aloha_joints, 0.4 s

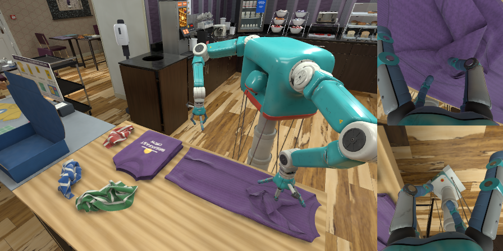R joints 74 42 -108 104 -110 54 80, 369 -180 881, 0 0 -100, -100 -9 0, 40, tips 0 -26 123, 97 0 108, 0 27 123, -95 0 110. L joints 23 88 -98 134 -160 47 126, 104 400 853, -1 -1 -100, 74 67 -1, 44, tips 0 28 123, 96 0 108, 0 -28 123, -93 0 111. Torso joints 597. Base. Camera 539 916 1590, -8 -83 -55, -99 11 -2
[0.395, 1.532, -1.706, 2.346, -2.800, 0.812, 2.191, 0.35, 0.000, 0.028, 0.123, 0.096, 0.000, 0.108, 0.000, -0.028, 0.123, -0.093, 0.000, 0.111, 1.290, 0.727, -1.878, 1.818, -1.918, 0.935, 1.388, 0.31, 0.000, -0.026, 0.123, 0.097, 0.000, 0.108, 0.000, 0.027, 0.123, -0.095, 0.000, 0.110, 0.597, 0.000, 0.000, 0.000]

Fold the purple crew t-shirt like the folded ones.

[0.394, 1.514, -1.710, 2.320, -2.803, 0.803, 2.167, 0.35, 0.000, 0.029, 0.123, 0.096, 0.000, 0.109, 0.000, -0.029, 0.123, -0.096, 0.000, 0.108, 1.290, 0.727, -1.878, 1.817, -1.918, 0.935, 1.388, 0.31, 0.000, -0.026, 0.123, 0.098, 0.000, 0.108, 0.000, 0.027, 0.123, -0.097, 0.000, 0.108, 0.597, 0.000, 0.000, 0.000]
